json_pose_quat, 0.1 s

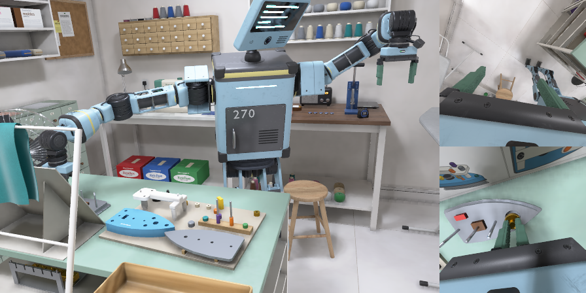R 343 -769 935, 0 0 -100, -42 -91 0, 13. L 316 485 1271, 0 0 -100, 0 -100 0, 110. Base. Camera 1521 -241 1460, -95 5 -31, 7 100 -5
{"right": {"position": [0.343, -0.769, 0.935], "rotation": [0.001, 0.976, -0.216, 0.001], "gripper": 0.013}, "left": {"position": [0.316, 0.485, 1.271], "rotation": [0.000, 1.000, 0.002, 0.001], "gripper": 0.110}, "base": [0.000, 0.000, 0.000]}

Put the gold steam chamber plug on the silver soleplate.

{"right": {"position": [0.343, -0.769, 0.933], "rotation": [0.001, 0.976, -0.216, 0.002], "gripper": 0.000}, "left": {"position": [0.315, 0.485, 1.271]}}
